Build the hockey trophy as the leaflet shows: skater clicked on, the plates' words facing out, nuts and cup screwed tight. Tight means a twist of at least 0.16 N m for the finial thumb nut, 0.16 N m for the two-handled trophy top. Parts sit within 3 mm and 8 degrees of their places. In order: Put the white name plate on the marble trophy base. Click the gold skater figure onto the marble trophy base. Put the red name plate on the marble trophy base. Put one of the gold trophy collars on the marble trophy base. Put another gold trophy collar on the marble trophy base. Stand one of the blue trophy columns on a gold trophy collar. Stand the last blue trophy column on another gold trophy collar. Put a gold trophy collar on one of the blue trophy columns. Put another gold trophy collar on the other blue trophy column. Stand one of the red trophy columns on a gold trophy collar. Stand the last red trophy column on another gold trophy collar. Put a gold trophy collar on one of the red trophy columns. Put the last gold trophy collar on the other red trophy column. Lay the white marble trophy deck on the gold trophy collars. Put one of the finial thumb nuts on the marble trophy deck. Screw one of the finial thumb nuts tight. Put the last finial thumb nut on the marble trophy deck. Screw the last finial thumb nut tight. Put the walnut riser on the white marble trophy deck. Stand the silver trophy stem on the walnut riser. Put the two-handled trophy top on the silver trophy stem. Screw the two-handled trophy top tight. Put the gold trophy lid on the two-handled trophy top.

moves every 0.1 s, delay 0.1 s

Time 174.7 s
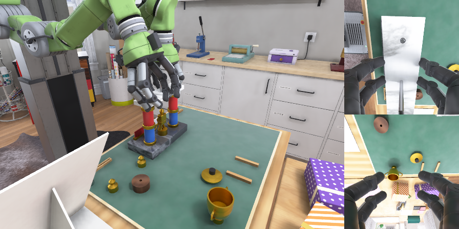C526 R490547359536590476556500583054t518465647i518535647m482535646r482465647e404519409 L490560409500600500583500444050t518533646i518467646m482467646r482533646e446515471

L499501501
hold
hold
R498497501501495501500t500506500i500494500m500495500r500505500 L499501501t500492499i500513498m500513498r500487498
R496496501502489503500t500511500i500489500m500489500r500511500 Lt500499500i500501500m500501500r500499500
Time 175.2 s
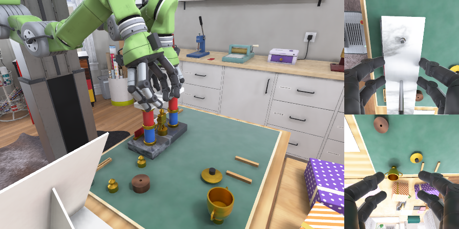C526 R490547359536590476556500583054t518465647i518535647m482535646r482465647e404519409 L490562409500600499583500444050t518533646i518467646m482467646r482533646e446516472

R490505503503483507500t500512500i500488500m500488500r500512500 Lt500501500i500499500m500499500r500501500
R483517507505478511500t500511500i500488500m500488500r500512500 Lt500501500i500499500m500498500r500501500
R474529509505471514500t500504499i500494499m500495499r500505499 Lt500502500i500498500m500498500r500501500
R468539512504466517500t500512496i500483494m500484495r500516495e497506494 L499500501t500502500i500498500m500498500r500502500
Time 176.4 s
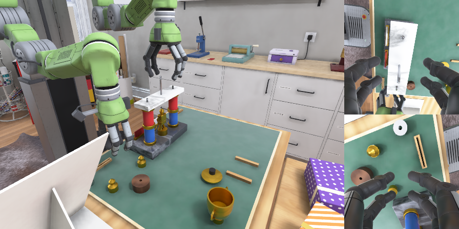C526 R456588368501600501435500576021t518482647i518518647m482518647r482482647e392533411 L492544410498600496589500454067t518542646i518458646m482458647r482542646e448505472

R499512502e501500499 L546510518490473504500e520504516
Re500502500 L550520519489471502500e512505509
L547529516488469500500
R499500501 L543535512486468499500
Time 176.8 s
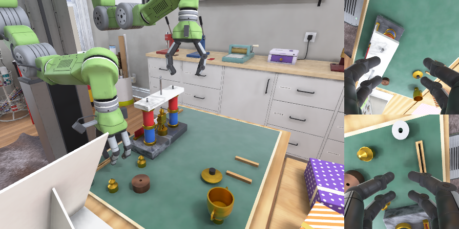C526 R455594368500600500430499572021t518481647i518518647m482518647r482482646e391535412 L511547417498598481600501492067t518542646i518458646m482458647r482542646e456505479

L537542508486470497500
L531546504487473495500
L522548502490480495500
L512547502494488496500
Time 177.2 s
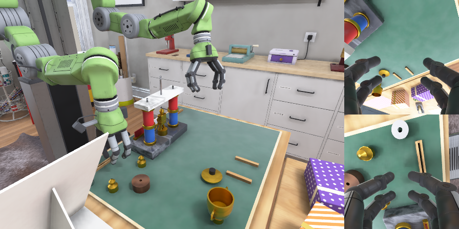C526 R455594369500600500430500572021t518481647i518518647m482518647r482482646e391536412 L529564421512593465593501536068t518542646i518458646m482458647r482542646e457516486

L504538501497494497500
L500527500
L498514500
hold
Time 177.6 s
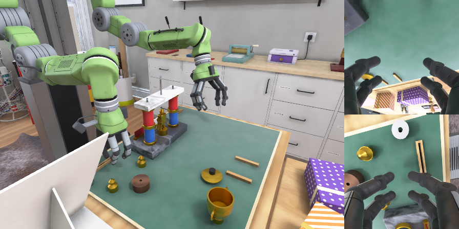C526 R455594368500600500430500572021t518481647i518518647m482518647r482482646e391536412 L533580421520590462589500546068t518542646i518458646m482458647r482542646e456523488

L498501500
hold
R499499500e501494499 Le501493499
R500494498
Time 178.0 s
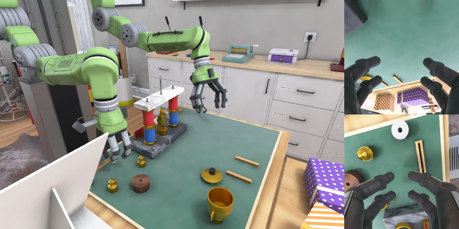C526 R455594368500600500430500572021t518481647i518518647m482518647r482482646e391536412 L532581421520590462589500546068t518542646i518458646m482458647r482542646e455524488

R500488495499501500500
R502491482498502502500
R505496468497503503500
R504500459499505501500
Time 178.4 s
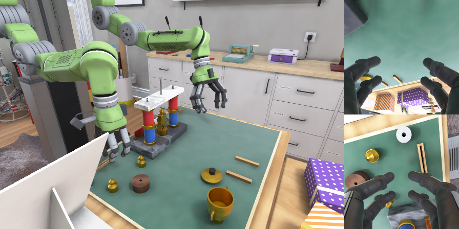C526 R455591365498600499431500573021t518481647i518518647m482518647r482482646e393533410 L532581421520590462589500546068t518542646i518458646m482458647r482542646e455522488

R501503459501506498500
R499508471501505497500
R498512486501503497500
R498509497
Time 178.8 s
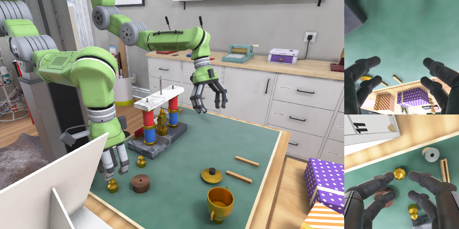C526 R457592349499600500437499578021t518481647i518518647m482518647r482482646e399528399 L533581421520590462589500546068t518542646i518458646m482458647r482542646e455522488

hold
hold
hold
hold
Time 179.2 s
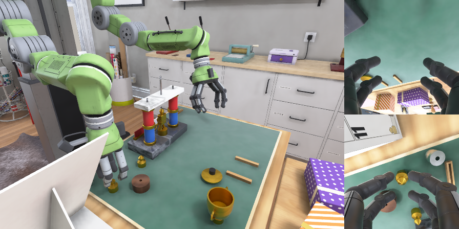C526 R457594348500600500438500578021t518481647i518518647m482518647r482482646e399528399 L532581421520590462589500546068t518542646i518458646m482458647r482542646e455522488

hold
R499505501
R499509501
R499513501
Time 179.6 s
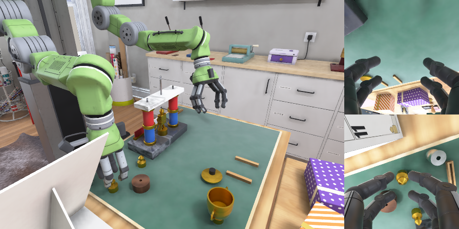C526 R457595348500600500438500578021t518481647i518518647m482518647r482482646e399528399 L532581421520590462589500546068t518542646i518458646m482458647r482542646e455522488

R499515501
R499515501499501500500
R499514501
R499509501
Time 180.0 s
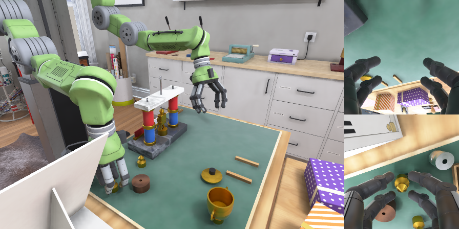C526 R457601348500600500438500579021t518481647i518518647m482518647r482482646e399529399 L532581421520590462589500546068t518542646i518458646m482458647r482542646e455522488

hold
R500500500500500500500
hold
R499500501
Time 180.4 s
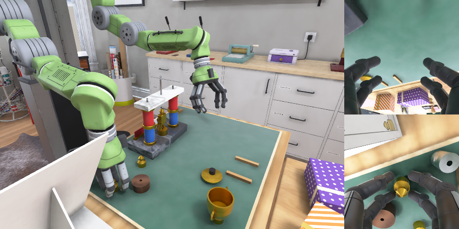C526 R457603348500600500438500579021t518481647i518518647m482518647r482482646e399529398 L532581421520590462589500546068t518542646i518458646m482458647r482542646e455522488

hold
Rt500503500i500497500m500497500r500502500
Rt500505500i500495500m500495500r500504500
R500500501500499500500i500494500m500494500r500504500
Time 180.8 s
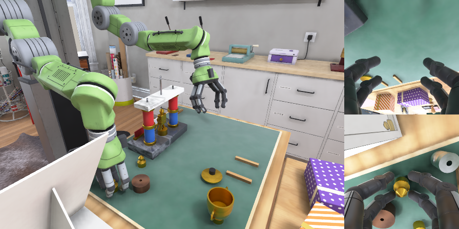C526 R457603348500600500439500579020t518482647i518518647m482518647r482482646e399529398 L532581421520590462589500546068t518542646i518458646m482458647r482542646e455522488

Rt500505500i500494500m500494500r500504500
Rt500505500i500494500m500494500r500504500
R499500501t500505500i500494500m500494500r500504500
Rt500505500i500494500m500494500r500504500
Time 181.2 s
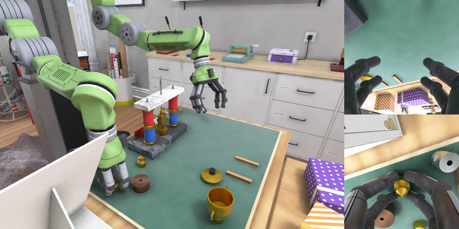C526 R457603348500600500438500578007t518488647i518511647m482511647r482486646e399529398 L532581421520590462589500546068t518542646i518458646m482458647r482542646e455522488

Rt500505500i500494500m500494500r500504501
Rt500505499i500499499r500505500
Rt500504499r500505500
R499499501i500494497m500494497r500504498
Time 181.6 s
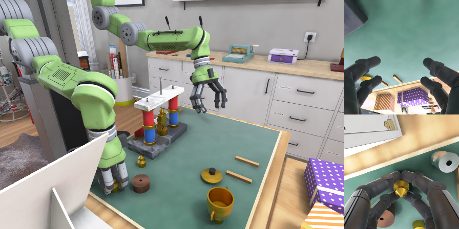C526 R457603348500600500438500578000t518492647i518507648m482507648r482490647e399529398 L532581421520590462589500546068t518542646i518458646m482458647r482542646e455522488

R499490501t500506497i500488496m500490495r500508496
R499478501t500509496i500484494m500486493r500512494
R499464501t500508496i500487494m500488494r500510495
R500452503i500487494r500510495
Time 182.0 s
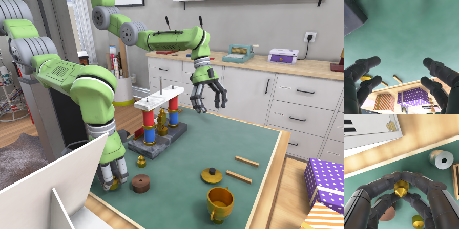C526 R457598348500600500438500578000t519494647i518506647m482505647r482492646e399529399 L532581421520590462589500546068t518542646i518458646m482458647r482542646e455522488

R505445510500497500500t500509496i500486494m500487494r500511495
R511445518501493500500t500510495i500485493m500486493r500513494
R517449527501488501500
R521455535501486501500
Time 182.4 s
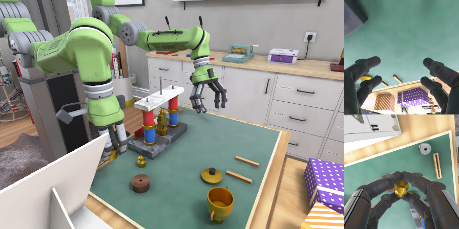C526 R459576352501600499434501575000t519494647i518505647m482504646r482492646e399524401 L532581421520590462589500546068t518542646i518458646m482458647r482542646e455522488

R525460540501484501500
R527463543501482501500
R526464544501480500500
R524464544501478500500
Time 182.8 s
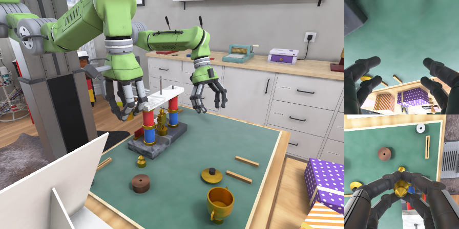C526 R469557368500600499418501558000t519494647i518505647m482504646r482492646e404516406 L532581421520590462589500546068t518542646i518458646m482458647r482542646e455522488

R519466542501474501500
R513469537500471501500
R506476529501472500500
R501486519501475500500
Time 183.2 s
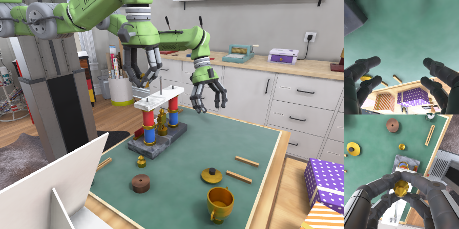C526 R477542386500600499403500523000t519494647i518505647m482504646r482492646e409507413 L532581421520590462589500546068t518542646i518458646m482458647r482542646e455522488

R499499509501483500500
R498508503501491500500
R499508500
R499503500
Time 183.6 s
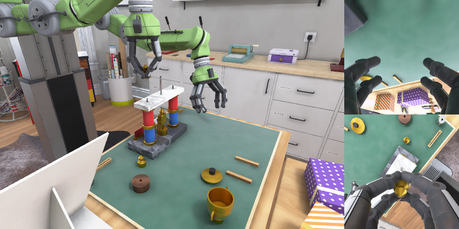C526 R478540392500600500400500496000t519494647i518505647m482504646r482492646e409506415 L532581421520590462589500546068t518542646i518458646m482458647r482542646e455522488

hold
hold
R497512501498500500500
R497523500497500500500e498515503
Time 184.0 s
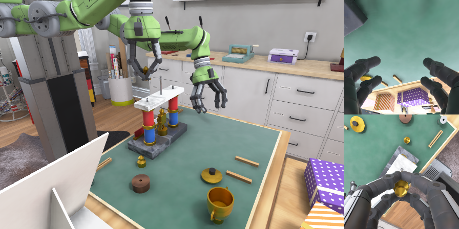C526 R478541391500600500400500496000t519494647i518505647m482504646r482492646e409506415 L532581421520590462589500546068t518542646i518458646m482458647r482542646e455522488

R497528500e496513503
R498527500499500500500
R499522500499500500500
R499515500
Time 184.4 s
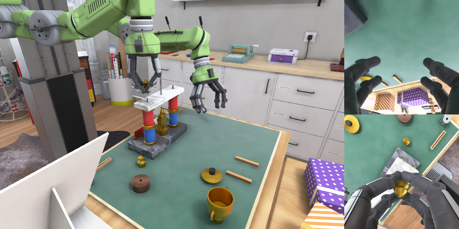C526 R477552391499600498400499496000t519494647i518505647m482504646r482492646e407513416 L532581421520590462589500546068t518542646i518458646m482458647r482542646e455523488

R499511501
R498508501
R498504501
R499502501
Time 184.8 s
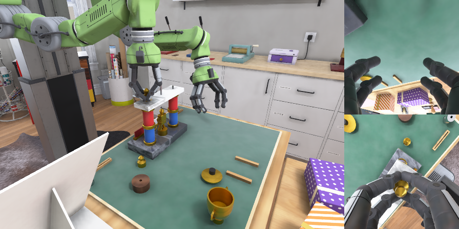C526 R477557391500600497400500496000t519494647i518505647m482504646r482492646e407517416 L532581421520590462589500546068t518542646i518458646m482458647r482542646e455523488

hold
hold
R499502501500514500500
R499501501501529500500
R498501501501541499500
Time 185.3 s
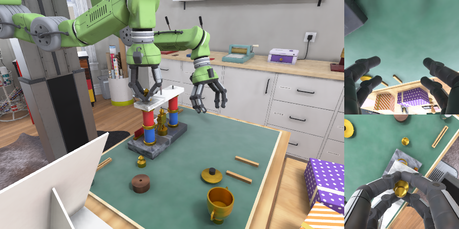C526 R477557391499600497401500510000t519494646i518505647m482504646r482493646e407516416 L532581421520590462589500546068t518542646i518458646m482458647r482542646e455523488

R499501500501550499500
R499501500501554499500
R498501500501555499500
R498501500501555499500
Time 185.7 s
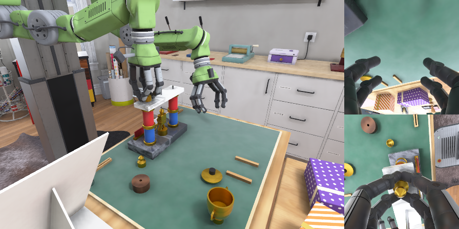C526 R477557391500600499434500576000t519494647i518505647m482504646r482492646e406512416 L532581421520590462589500546068t518542646i518458646m482458647r482542646e455523488

R498501500500555500500
R498501499500555500500
R497501499500554500500
R497501500500554500500e501492499
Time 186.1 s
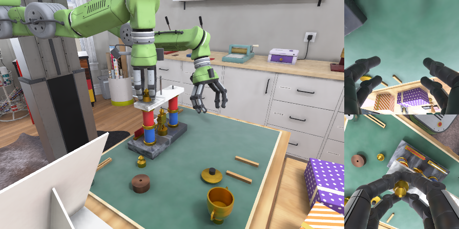C526 R478557391500600500512500599000t519494646i518505647m482502646r482495645e405507416 L533581421520590462589500546068t518542646i518458646m482458647r482542646e455523488

R497501500500554500500
R496500500500555500500
R496500500500555500500
R496501501500555500500r500509496
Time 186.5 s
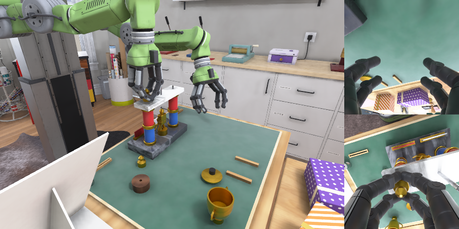C526 R478557391500600500581500558000t519494646i518505647m482503646r482496645e405503416 L533581421520590462589500546068t518542646i518458646m482458647r482542646e455523488

R496501501500554500500e501498499 Le502498499
R497500501500554500500e501501499
R497500501500554500500e501500499
R497500501500555500500e501498499
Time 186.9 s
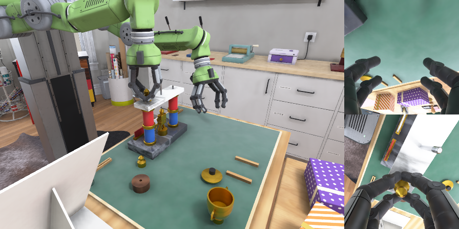C526 R478557391500600500598500480000t519494646i518505647m482504646r482496645e404502416 L533581421520590462589500546068t518542646i518458646m482458647r482542646e455522488

R497500502500555500500e501499499
R497500502500555500500e501501499
R497500501500554500500
R497500501500554500500t499506497e501500499 Le502498498
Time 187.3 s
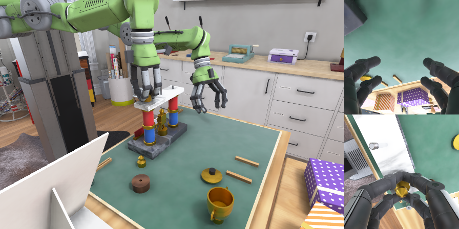C526 R478557391500600500551500414000t519497645i518504646m482504646r482496645e404502417 L532581421520590462589500546068t518542646i518458646m482458647r482542646e455522488

R497500501500554500500
R497500501500554500500e502500499 Le502497498
R498500501500555500500
R498500502500555500500
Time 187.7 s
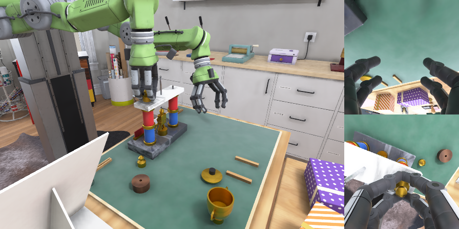C526 R478557391500600500472500404000t519496645i518503646m482503646r482496645e404501417 L533581421520590462589500546068t518542646i518458646m482458647r482542646e455522488

R498500502500551500500
R498500502500531500500
R498499502500511500500
hold
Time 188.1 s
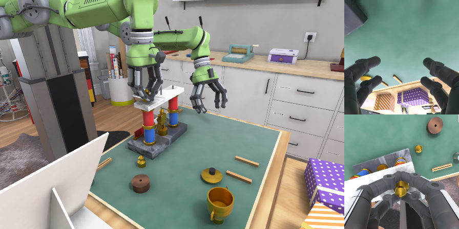C526 R477557391500600500423500436000t519496646i518503646m482502646r482495645e404498417 L532581421520590462589500546068t518542646i518458646m482458647r482542646e455522488

hold
R498500502500498500500m500489494
R498500502500494500500t499503498i500494496m500494496r500505497e502506499 Le502498499
R498500502500481500500t499495500i500505499m500506500r500496500
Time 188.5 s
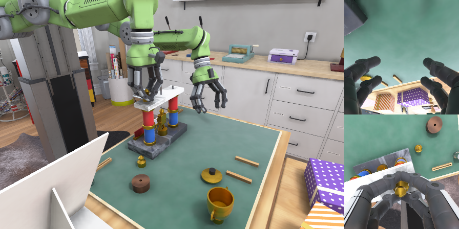C526 R477557391500600500423500436000t519496645i518503646m482502645r482495645e404498417 L532581421520590462589500546068t518542646i518458646m482458647r482542646e455522488

R498500502500466500500t499488501i500512500m500513501r500490501
R499499502500453499500t499487502i500513501m500516502r500489502
R498499502500445499500t499488502i500512502m500514502r500490502
R498500501500443500500t500496501i500508501m500507501r500496501
